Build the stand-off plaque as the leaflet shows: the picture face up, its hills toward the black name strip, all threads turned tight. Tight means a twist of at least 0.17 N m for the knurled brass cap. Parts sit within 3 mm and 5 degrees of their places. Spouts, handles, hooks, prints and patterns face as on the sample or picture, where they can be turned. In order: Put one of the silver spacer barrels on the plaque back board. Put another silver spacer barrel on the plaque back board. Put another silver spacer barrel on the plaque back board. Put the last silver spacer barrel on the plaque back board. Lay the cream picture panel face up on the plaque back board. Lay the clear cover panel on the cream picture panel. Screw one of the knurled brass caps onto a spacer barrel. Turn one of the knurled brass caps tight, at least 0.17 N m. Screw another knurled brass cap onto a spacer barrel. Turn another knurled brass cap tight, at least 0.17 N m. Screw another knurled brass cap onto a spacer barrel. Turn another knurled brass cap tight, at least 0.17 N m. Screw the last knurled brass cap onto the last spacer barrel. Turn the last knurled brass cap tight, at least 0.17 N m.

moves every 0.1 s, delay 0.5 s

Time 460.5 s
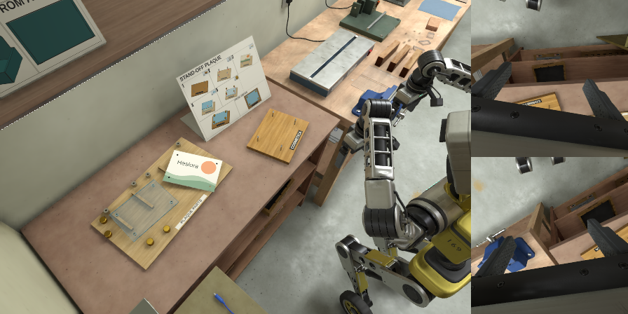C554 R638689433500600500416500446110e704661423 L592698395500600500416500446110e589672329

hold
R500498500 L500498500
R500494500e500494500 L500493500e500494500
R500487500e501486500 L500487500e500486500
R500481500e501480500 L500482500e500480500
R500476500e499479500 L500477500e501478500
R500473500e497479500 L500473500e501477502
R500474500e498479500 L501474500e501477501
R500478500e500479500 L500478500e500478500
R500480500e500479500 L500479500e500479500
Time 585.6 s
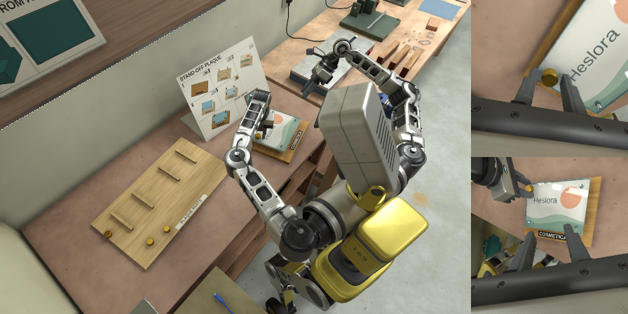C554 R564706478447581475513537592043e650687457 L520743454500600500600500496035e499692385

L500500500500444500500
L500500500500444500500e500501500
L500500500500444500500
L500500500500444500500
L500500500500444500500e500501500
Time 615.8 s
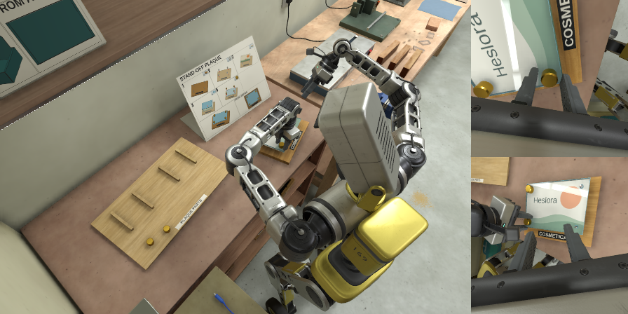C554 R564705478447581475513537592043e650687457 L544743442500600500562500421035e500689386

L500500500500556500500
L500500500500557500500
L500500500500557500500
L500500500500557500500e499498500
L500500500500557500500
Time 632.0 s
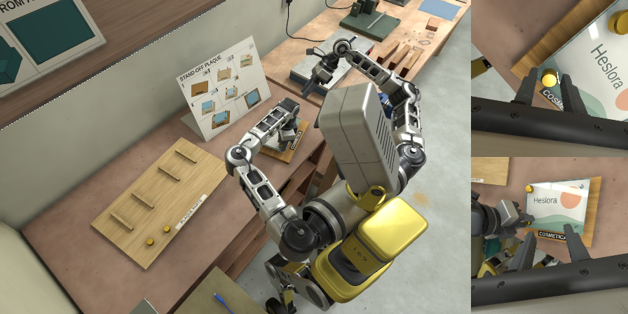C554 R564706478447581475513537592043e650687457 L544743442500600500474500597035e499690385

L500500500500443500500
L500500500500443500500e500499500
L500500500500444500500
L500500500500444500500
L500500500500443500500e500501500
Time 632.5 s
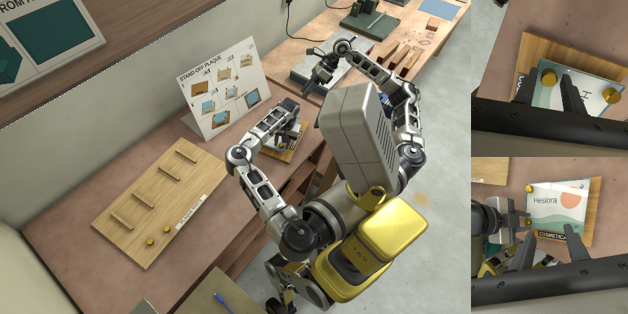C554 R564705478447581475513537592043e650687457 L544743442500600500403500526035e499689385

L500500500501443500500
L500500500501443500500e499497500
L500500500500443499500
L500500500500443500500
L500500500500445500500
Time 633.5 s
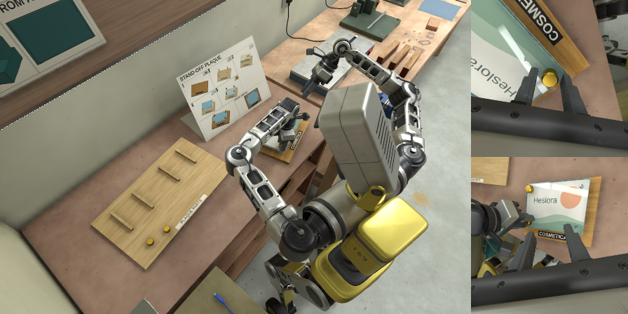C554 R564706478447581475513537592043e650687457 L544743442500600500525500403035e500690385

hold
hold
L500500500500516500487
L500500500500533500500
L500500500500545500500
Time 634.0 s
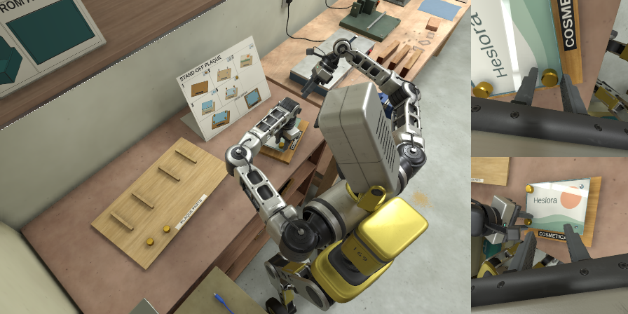C554 R564705478447581475513537592043e650687457 L544743442500600500561500421035e500690386

L500500500500553500500e500496501
L500500500500556500500
L500500500500557500497
L500500500500557500500
L500500500500558500500
L500500501500558500500e500498500
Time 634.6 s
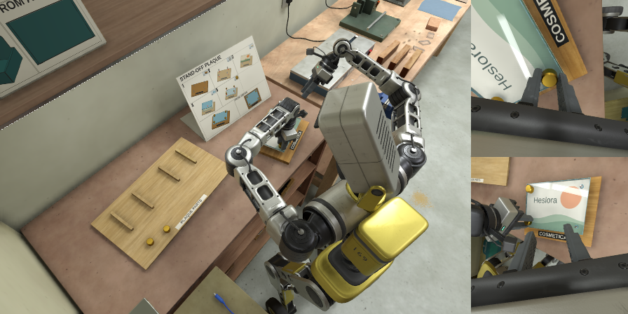C554 R564705478447581475513537592043e650687457 L544743442500600500525500403024e500690386

L500501500500557500500
L500501500500557500500
L500500500500558500500
L500500500500558500500e501497502
L500500500500558500500
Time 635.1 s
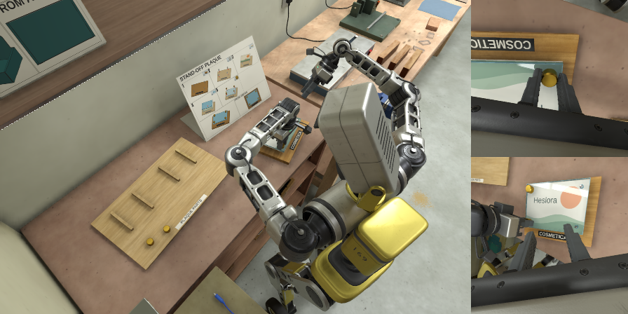C554 R564705478447581475513537592043e650687457 L544743442500600500430500429024e499690385

L500500500500557500500
L500500500500557500500
L500500500500558500500e500498501
L500500500500558500500
L500500500500557501500
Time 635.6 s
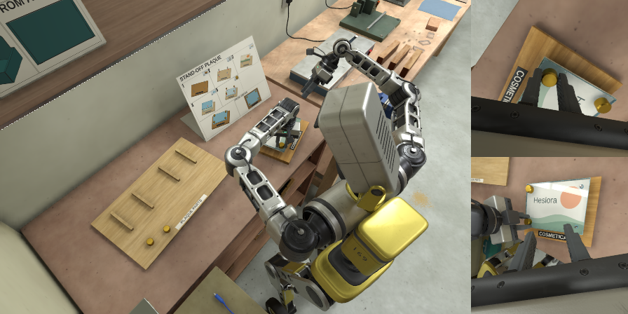C554 R564706478447581475513537592043e650687457 L544743442500600500401500515024e499690385

L500500500500557500500
L500500500500558500500e499498500
L500500500500558500500
L500500500500557500500
L500500500500557500500
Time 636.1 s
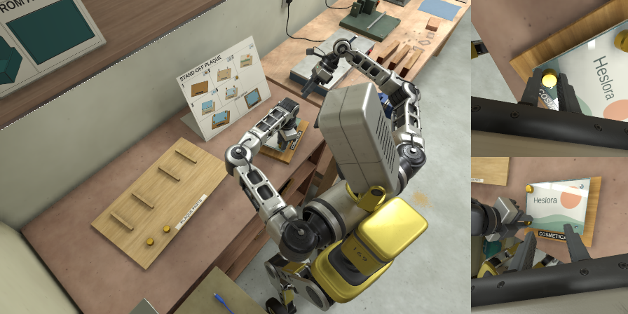C554 R564705478447581475513537592043e650687457 L544743442500600500474500596024e499689385

L500500501500558500500e500498500
L500501500500558500500
L500500500500557500500
L500500500500555500500
L500500500500546500500
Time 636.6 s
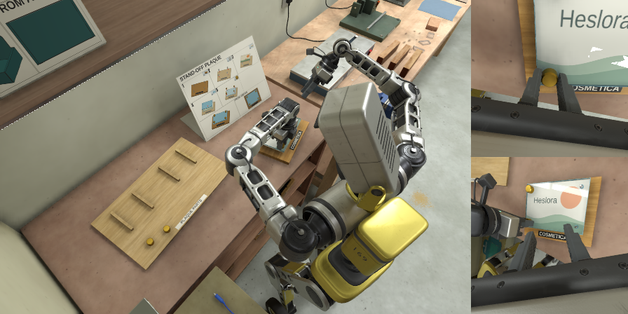C554 R563705478447581475513537592043e650687457 L544743442500600500570500571024e499689385

L500500500500534500500e500497501
L500500500500519500500
hold
hold
L500500500500485500511
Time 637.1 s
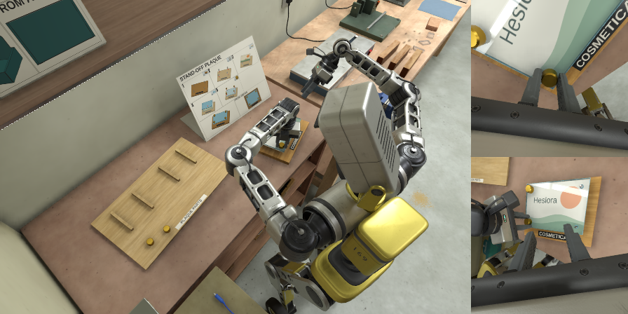C554 R564706478447581475513537592043e650687457 L544743442500600500597500476024e499690385

L500500500500468500500
L500500500500454500500
L500500500500447500500e499499500
L500500500500444500500
L500500500500443500500
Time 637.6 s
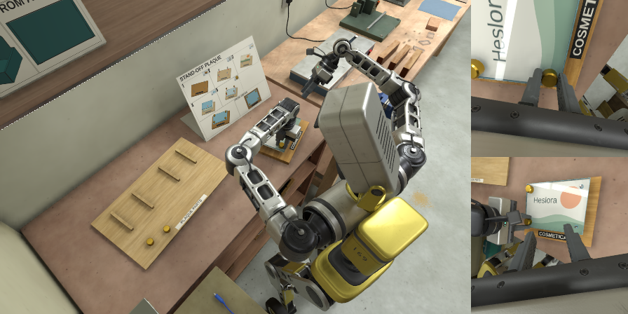C554 R564706478447581475513537592043e650687457 L544743442500600500585500447024e499689386

L500500500500443500500
L500500500500443500500e500498501
L500500500500443500500
L500500500500443500500
L500500500500443500500
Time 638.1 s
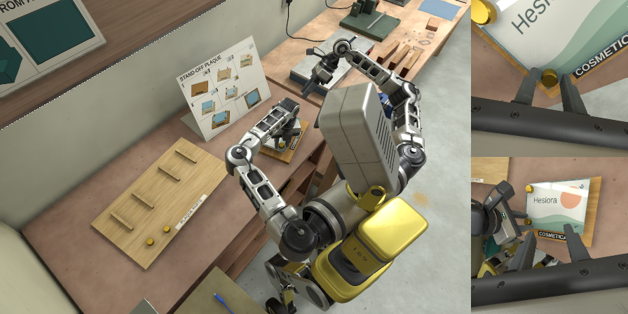C554 R564706478447581475513537592043e650687457 L544743442500600500597500525035e499689385

L500500500500443500500e499497500
L500500500500443500500
L500500500500443500500
L500501500500443500500
L500500500500443500500
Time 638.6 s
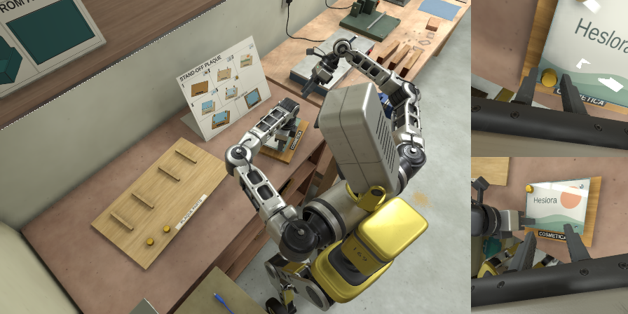C554 R564705478447581475513537592043e650687457 L544744442500600500526500596035e499690385

L500500500500443500500e499497500
L500500500500443500500
L500500500500443500500
L500500500500443499500
L500500500500443500500
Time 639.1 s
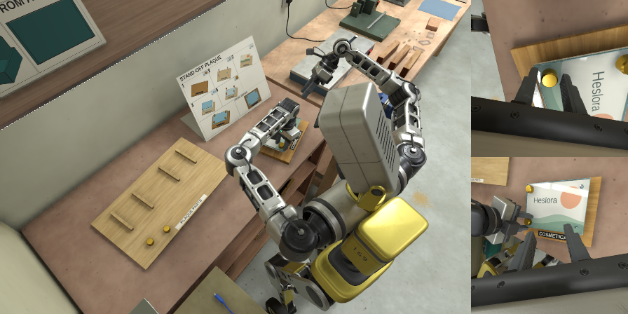C554 R564705478447581475513537592043e650687457 L544744442500600500437500578035e499690385

L500500500500443500500e500499500
L500500500500443500500
L500500500500443500500
L500500500500443500500e500499500
L500500500500444500500
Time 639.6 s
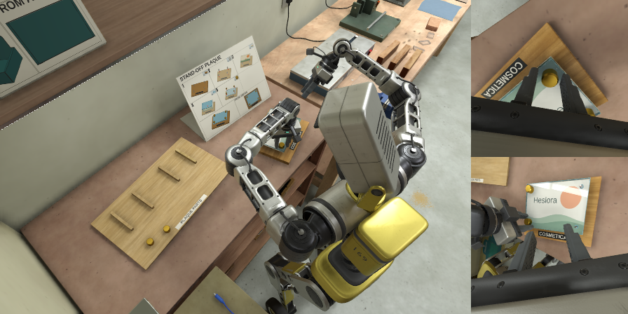C554 R564706478447581475513537592043e650687457 L544744442500600500403500474035e499690385

L500500500500443500500
L500500500500445500500e499500499
L500500500500455500500
L500500500501467500500
L500500500501482500500
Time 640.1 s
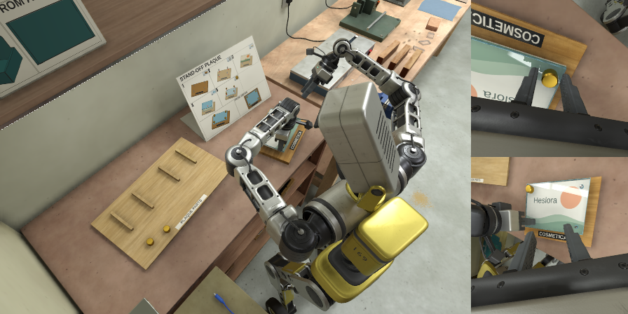C554 R563705478447581475513537592043e650687457 L544744442500600500474500404035e500690386

L500500500500494500500
hold
hold
L500500500500504500487
L500500500500510500500
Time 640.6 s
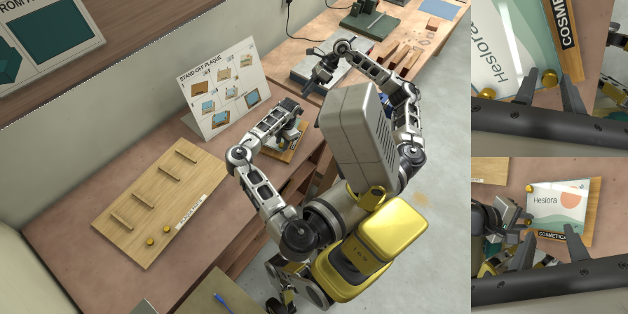C554 R564706478447581475513537592043e650687457 L544744442500600500557500418035e500690386

L500500500500528500500
L500500500500546500497e499497500
L499500500500555500500
L499500500500556500500
L500500500500557500500
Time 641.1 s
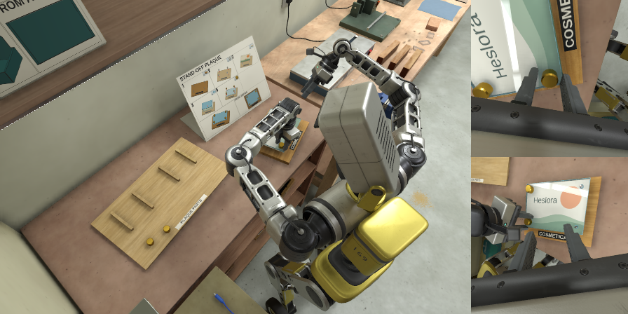C554 R564705478447581475513537592043e650687457 L544744442500600500560500420029e500690386

L500500500500557500500e500499500
L500500500500557500500
L500500500500557500500
L500500500500557500500e500500500
L500500500500557500500
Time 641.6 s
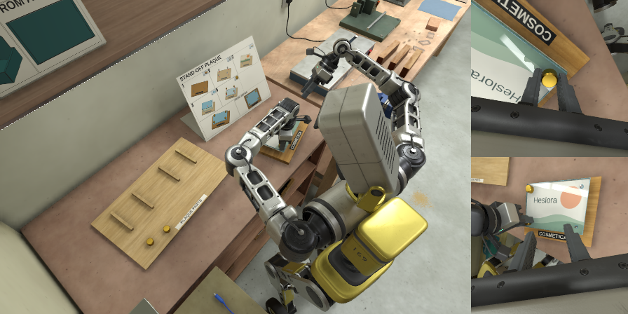C554 R564705478447581475513537592043e650688457 L544744442500600500487500401024e499690385

L500500500500557500500
L500501500500558500500e500498501
L500501500500558500500
L500500500500557501500
L500500500500557500500
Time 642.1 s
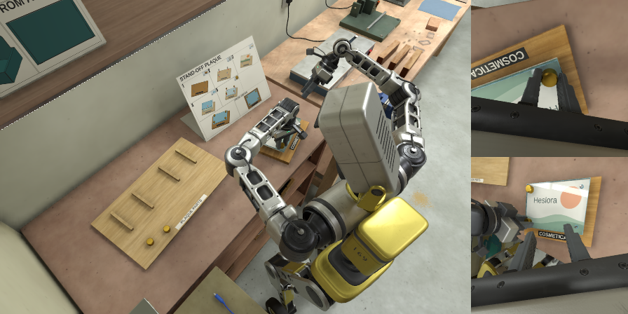C554 R564705478447581475513537592043e650687457 L544744442500600500408500461024e499690385

L500500500500557500500e499497500
L500500500500557500500
L500500500500557500500
L500500500500557500500
L500500500500557500500
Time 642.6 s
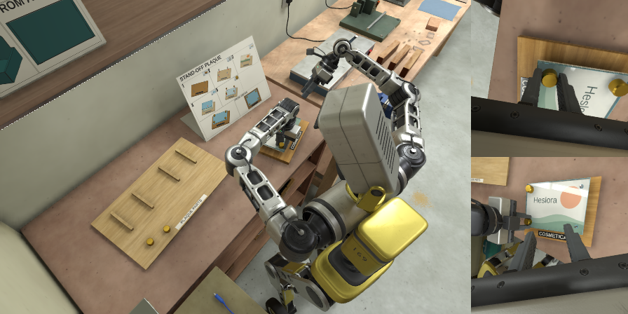C554 R564705478447581475513537592043e650688457 L544744442500600500420500560024e499690385

L500500500500557500500e500497501
L500500500500558500500
L500500501500558500500
L500500501500557500500
L501500500500557500500e500499500
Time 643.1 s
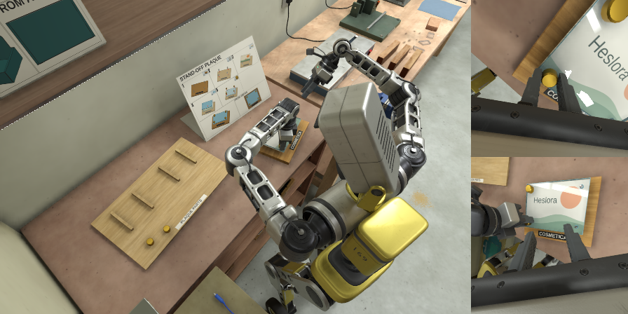C554 R564706478447581475513537592043e650687457 L544744442500600500510500599024e499690385

L501500500500556500500
L500500500500549500500
L500500500500540500490
L500500500500531500500
L500500500500524500504e499497500
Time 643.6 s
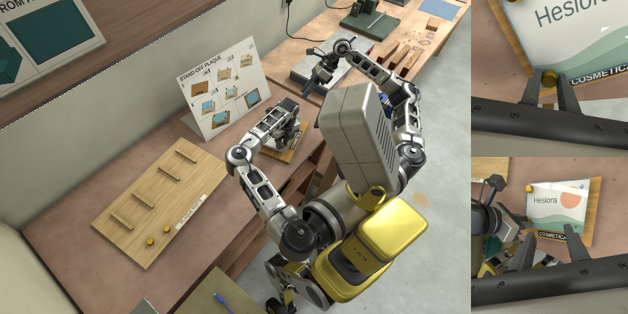C554 R564705478447581475513537592043e650687457 L544744442500600500591500541024e500690386

L500500500500517500500
L500500500500512500500
hold
hold
hold
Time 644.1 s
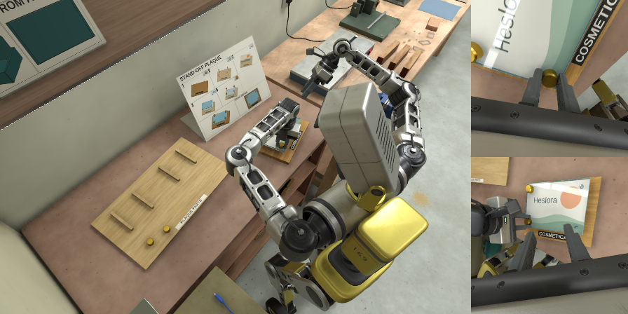C554 R564705478447581475513537592043e650687457 L544744442500600500593500463023e500690386

hold
hold
L500500500500501500519
hold
hold
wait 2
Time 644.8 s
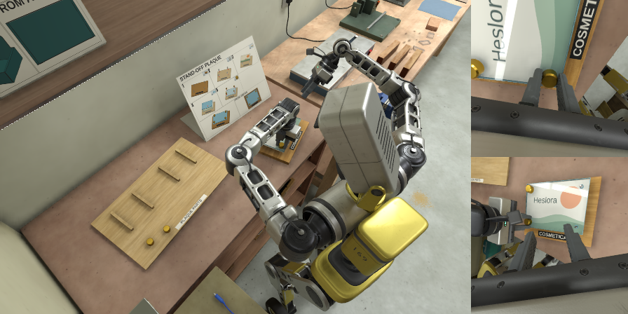C554 R564705478447581475513537592043e650687457 L544744442500600500585500448023e500689386

hold
L500500500500489500477
L500500500500479500500
L500500500500480500500
L500500500500487500500
L500500500500498500493
L500500500500509500504
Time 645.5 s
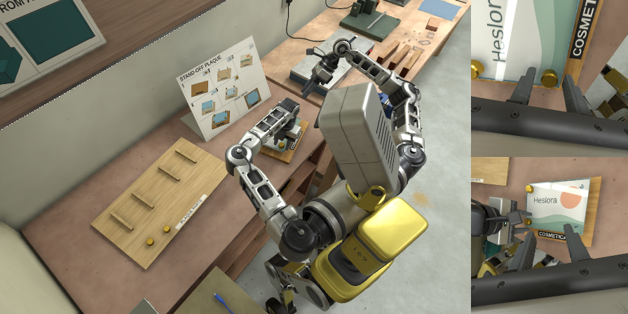C554 R564705478447581475513537592043e650687457 L544744442500600500585500448039e500689386

L500500500500515500500
L500500500500516500500
L500500500500513500500
L500500500500510500500
hold
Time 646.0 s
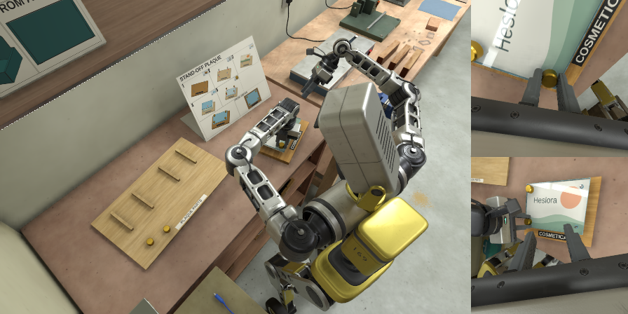C554 R564705478447581475513537592043e650687457 L544744442500600500594500467023e500690386

hold
hold
L500500500500501500519
hold
hold
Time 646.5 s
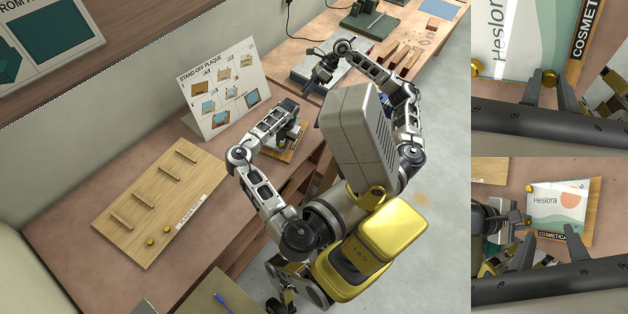C554 R564705478447581475513537592043e650687457 L544744442500600500585500448023e500690386

hold
hold
hold
Re500501500 L496488496500487500500e495490497
L490476492500472500500
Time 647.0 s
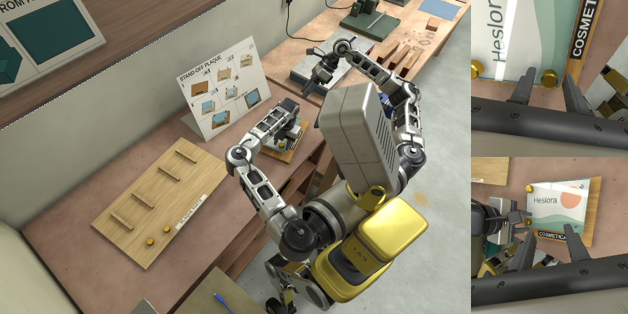C554 R564705478447581475513537592043e650687457 L544744442500600500585500447042e500690386

L479475483500460500500
L469484475500452500500
L462491470500448500500e464496470
L461496468500447500500e464495465
L461499467499446500500e466497462
L461500468499446500500e470499462
L460501468500447500500e472501459
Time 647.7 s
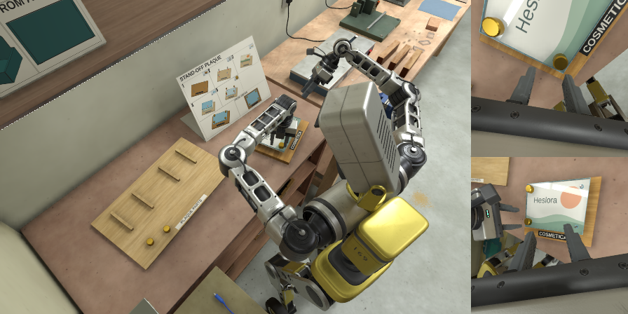C554 R564705478447581475513537592043e650688457 L538736437500600500599500488042e495686382

L460501468500447500500e475500457
L460500467499447500500e479499457
L461499468499447500500e482501456
L460500468500447500500e485501454
L460501468500447500500e489499455
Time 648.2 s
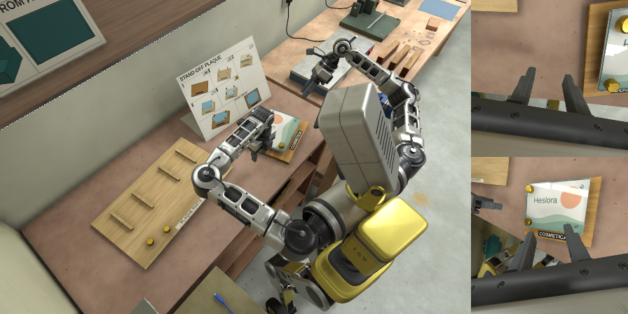C554 R564705478447581475513537592043e650688457 L519734422500600500572500570042e476684364

L460500468499447500500
L461500467499447500500
L461500467500447500500
L460500468500447500500
L460500468500447500500
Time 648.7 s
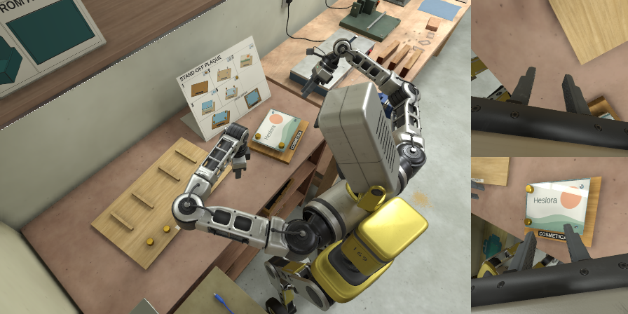C554 R564705478447581475513537592043e650688457 L498734404500600501482499598042e466684339

L460500468499447500500
L460500467499448500500
L460500468500448500500
L460500468500447500500e509499472
L461500468500447500500
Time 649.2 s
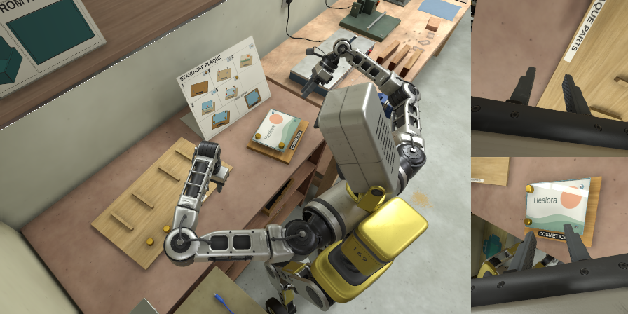C554 R564705478447581475513537592043e650688457 L474734385500600501405500531042e464686316

L461500468500447500500
L460500467499447500500
L460501468499448500500
L461502468500448501500
L462507469500447501500
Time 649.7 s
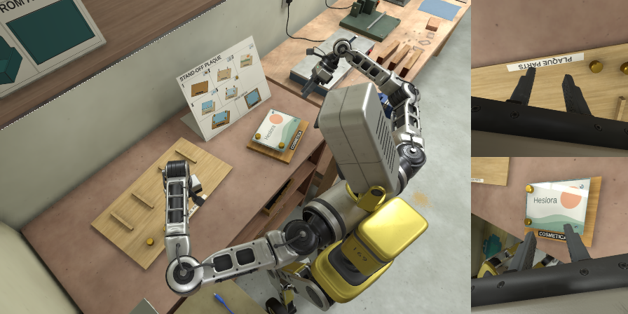C554 R564705478447581475513537592043e650688457 L453734367500600500421501438042e467687298

L465513472500449500500
L476520480500458500500
L486522489499470501500
L494515496499484501500
L499506500500495500500
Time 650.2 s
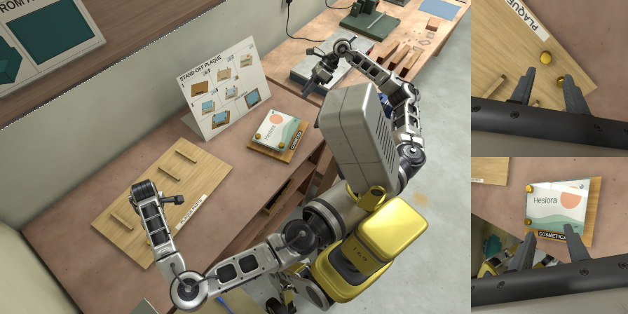C554 R564705478447581475513537592043e650688457 L434734352500600500497500400042e470688290

hold
hold
L500508500500500500491
L500516500
L501520500
